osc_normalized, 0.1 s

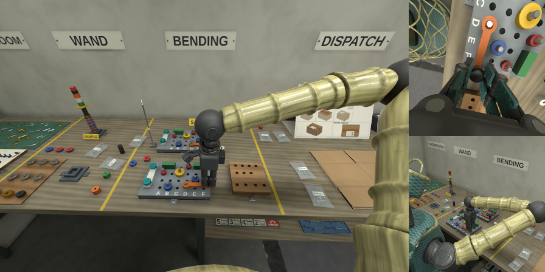R 485 -82 865, 1 0 -100, 98 -20 1, 24. Base. Head -9 37. Camera 136 -14 1324, 79 -12 -60, -15 -99 0

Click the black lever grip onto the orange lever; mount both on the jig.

[0.002, 0.005, -0.013, 0.000, 0.000, 0.000, 1.00, 0.000, 0.000, 0.000, 0.000, 0.000]
